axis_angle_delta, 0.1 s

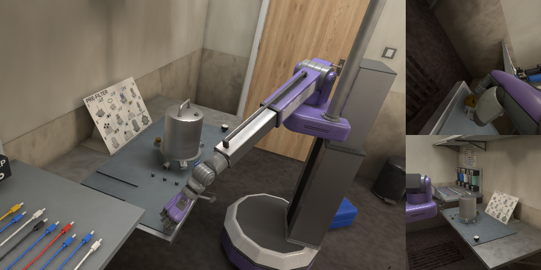R 506 692 726, 42 -6 -91, 12 99 -1, 7, tips 16 28 122, 15 65 123, 6 34 83, -8 30 75, -17 31 66. Base. Camera 324 1434 1555, 13 -86 -49, -97 -22 14

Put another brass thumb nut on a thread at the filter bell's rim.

position: 0.0 0.0 0.0; gripper: 0.0; thumb: 0.2 1.8 -0.6; index: 0.3 -1.9 -0.5; middle: 0.0 -0.2 -0.5; ring: 0.0 -0.1 -0.5; little: 0.1 -0.1 -0.5
base: 0.0 0.0 0.0
